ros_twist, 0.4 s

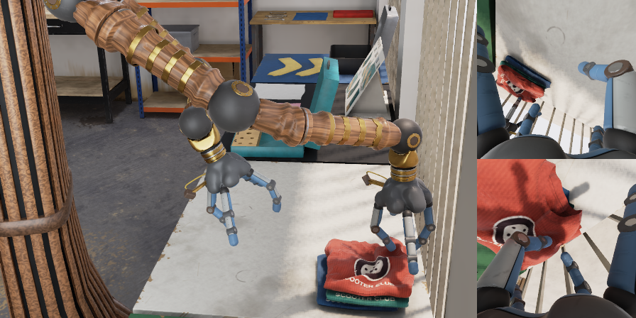R 811 -459 98, 4 -4 -100, 97 -25 5, 33, tips 0 -26 178, 146 0 157, 0 26 178, -145 0 158. L 465 -305 145, 44 -14 -88, -79 41 -46, 119, tips 0 69 179, 146 0 157, 0 -70 178, -146 0 158. Base. Camera 196 -1727 911, 15 91 -39, 98 -18 -3

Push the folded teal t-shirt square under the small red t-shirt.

right_twist: {linear: {x: 0.002, y: -0.001, z: 0.042}, angular: {x: 0.00, y: 0.00, z: 0.00}}
right_gripper: {position: 0.033}
right_thumb: {thumb_x: 0.000, thumb_y: 0.000, thumb_z: 0.000}
right_index: {index_x: 0.000, index_y: 0.000, index_z: 0.000}
right_middle: {middle_x: 0.000, middle_y: 0.000, middle_z: 0.000}
right_ring: {ring_x: 0.000, ring_y: 0.000, ring_z: 0.000}
left_twist: {linear: {x: 0.000, y: 0.000, z: 0.000}, angular: {x: 0.00, y: 0.00, z: 0.00}}
left_gripper: {position: 0.120}
left_thumb: {thumb_x: 0.000, thumb_y: 0.000, thumb_z: 0.000}
left_index: {index_x: 0.000, index_y: 0.000, index_z: 0.000}
left_middle: {middle_x: 0.000, middle_y: 0.000, middle_z: 0.000}
left_ring: {ring_x: 0.000, ring_y: 0.000, ring_z: 0.000}
cmd_vel: {linear: {x: 0.000, y: 0.000}, angular: {z: 0.000}}
